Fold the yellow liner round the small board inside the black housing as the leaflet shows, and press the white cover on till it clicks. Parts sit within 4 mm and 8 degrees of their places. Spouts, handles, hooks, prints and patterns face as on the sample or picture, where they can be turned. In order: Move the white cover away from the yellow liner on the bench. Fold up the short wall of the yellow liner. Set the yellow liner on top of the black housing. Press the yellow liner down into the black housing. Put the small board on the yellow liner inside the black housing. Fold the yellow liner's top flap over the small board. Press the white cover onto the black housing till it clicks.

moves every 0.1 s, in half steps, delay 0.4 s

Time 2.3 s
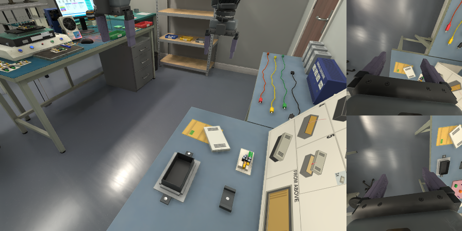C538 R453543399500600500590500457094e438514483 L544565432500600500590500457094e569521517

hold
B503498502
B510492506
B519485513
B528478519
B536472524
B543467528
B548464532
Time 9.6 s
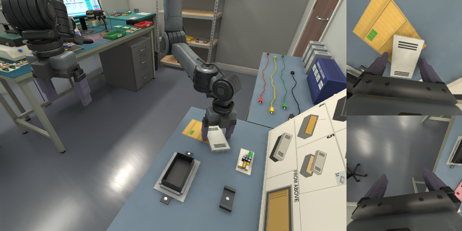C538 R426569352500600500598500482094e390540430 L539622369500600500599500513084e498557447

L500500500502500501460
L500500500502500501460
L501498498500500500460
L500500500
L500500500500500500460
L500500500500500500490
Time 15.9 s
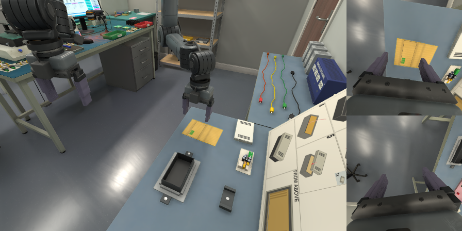C538 R426569352500600500598500482094e390540430 L521609386500600500587499451083e492556472

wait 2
L497514498500500500470
L493532496
L490548494
L490554494499500497500
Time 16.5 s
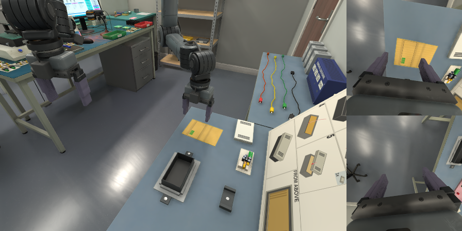C538 R426569352500600500598500482094e390540430 L521609386500600500587500451083e492556472

L493546496
L496534500
L498522499
L498516499
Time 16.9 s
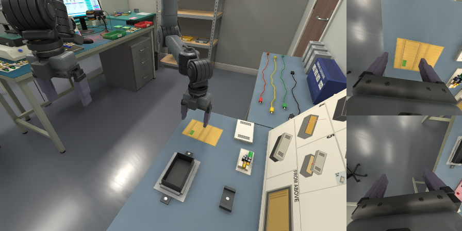C538 R426569352500600500598500482094e390540430 L519617385500600500587500451082e492556471

L500510500
hold
hold
L500510500501500503497
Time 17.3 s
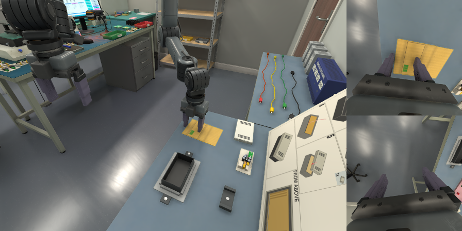C538 R426569352500600500598500482094e390540430 L518623385502600500587498451053e492556471

L500512500
hold
L500512500500500500500
hold
L499512502502500501497
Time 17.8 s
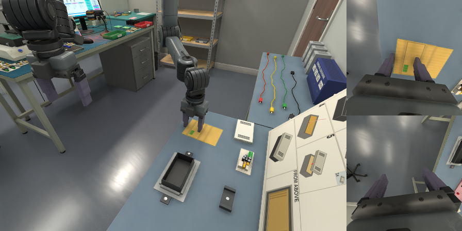C538 R426569352500600500598500482094e390540430 L518624385502600499587498451053e492556471

hold
hold
hold
hold
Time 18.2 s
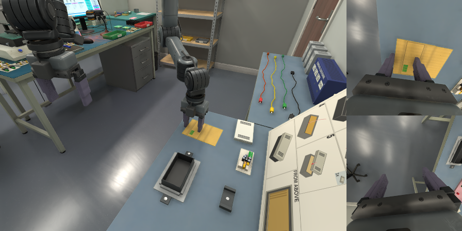C538 R426569352500600500598500482094e390540430 L518624385502600499587498451051e492556471

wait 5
Le501500498
hold
Le506502494
Le511502490
hold
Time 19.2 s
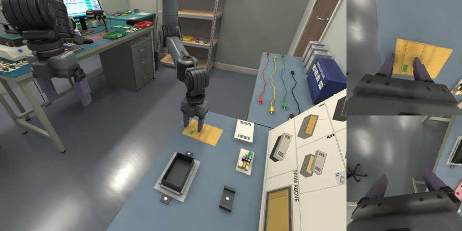C538 R426569352500600500598500482094e390540430 L518624385502600499587498451050e492556471

Le514500488
Le519502484
Le522502483
Le525502482
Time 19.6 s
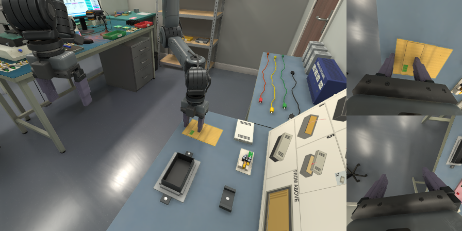C538 R426569352500600500598500482094e390540430 L518624385502600499587498451050e494556471

Le529500483
Le534500483
Le538498483
Le545498483
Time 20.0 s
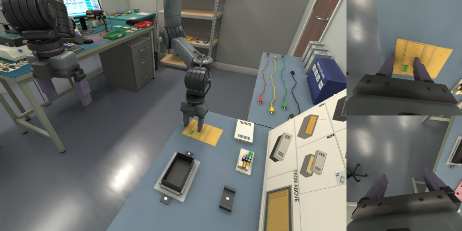C538 R426569352500600500598500482094e390540430 L518624385502600499587498451050e497556468

L498512499e554494484
Le564492487
Le574488489
Le583484490
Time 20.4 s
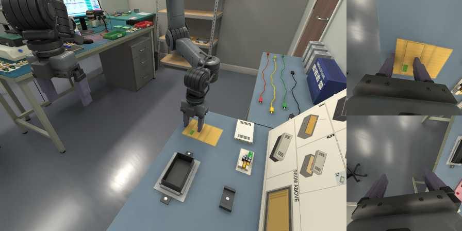C538 R426569352500600500598500482094e390540430 L518624385502600499587498451050e501557465

Le591478492
Le591472492
Le591466489
L498512499499502502500e586462489
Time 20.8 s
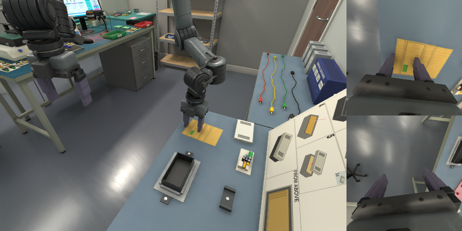C538 R426569352500600500598500482094e390540430 L518624385502600499587498452050e511555461

L498512499492500509500e574464512
L498514499483500516500e551470543
L498514499478502517500
L498514499478500517500
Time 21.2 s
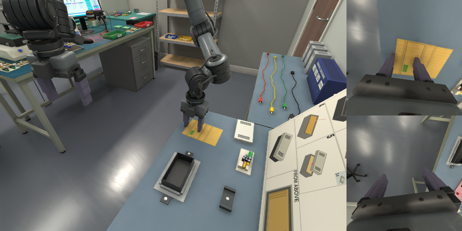C538 R426569352500600500598500482094e390540430 L518624385502600499587498451050e529550458

L498514499488500516500
L498514499498500515500
L499512497507500516500
L499512497509500517500
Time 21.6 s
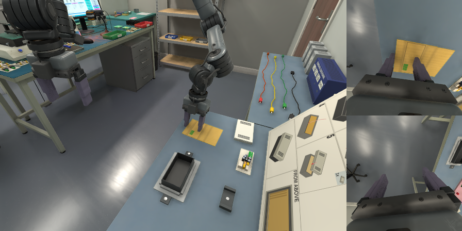C538 R426569352500600500598500482094e390540430 L518623385493599487587499451050e541543465

L499512497507500519500
L498512499507500519497
L498512499507500516500
L498512499506500513500e511494478
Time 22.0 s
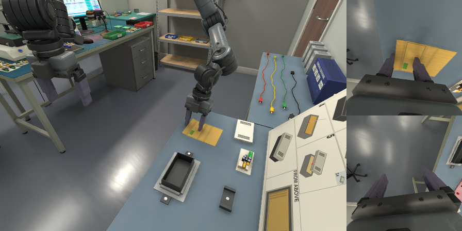C538 R426569352500600500598500482094e390540430 L519622385484598486587507451049e542542468

L496512500504502512497e515490479
L497514501504502512500e514492481
L495512501504500512497e512492484
L495514501504500509500e510492483
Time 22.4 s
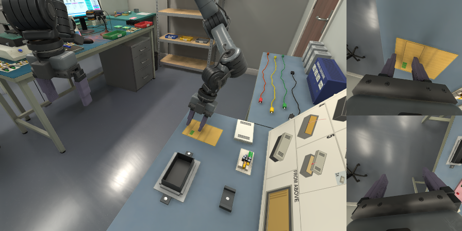C538 R426569352500600500598500482094e389540430 L519622384475596491586518453043e543542463

L492514502504502509497e509492485
L492512502504502509500e509494485
L489512503505500510497e509494485
L491512504505500510500e508494484
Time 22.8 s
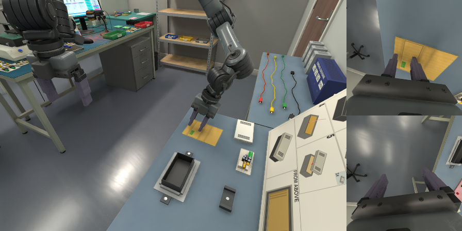C538 R427569352500600500598500482094e390540430 L520621384469595494585525453036e547539459

L488512504503502511497e507492485
L488512504503502511500e506492487
L488512504504502509500e507494485
L488512504504500509500e507496485
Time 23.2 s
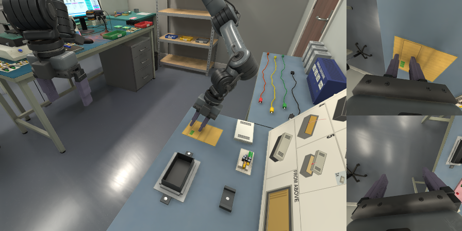C538 R427569352500600500598500482094e390540430 L521621383465594497584530454030e550537456

L491512504e506494490
L495514501499500502500e506494494
L496516500498500499500
L498516499498500496500
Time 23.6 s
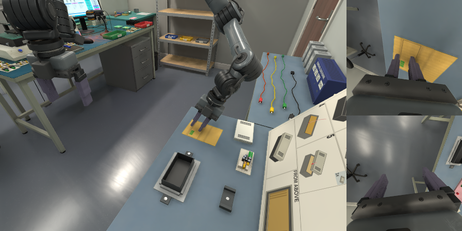C538 R427569352500600500598500482094e390540430 L521621383460592499582535454027e553535453

hold
hold
hold
hold
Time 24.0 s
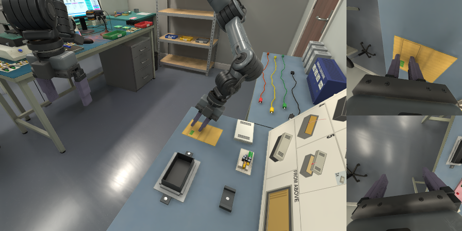C538 R426569352500600500598500482094e389540430 L522621383460592499582535455025e555533452

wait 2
L499504497499500502529
L498494499498502499500e513488498
L498486499499502495500e520480498
L497482501498502487500e517480499
L493486503500502477500
